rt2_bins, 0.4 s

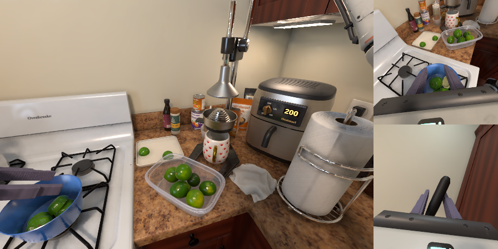R 778 -197 1609, 91 27 31, 22 -96 18, 44. L 430 338 1066, 57 -49 -66, -65 -76 0, 55. Base. Head 0 29. Camera 161 0 1376, 88 0 -48, 0 -100 0

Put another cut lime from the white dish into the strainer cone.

0 128 128 128 128 128 128 167 192 103 121 124 125 118 145 128 128 128 128 128
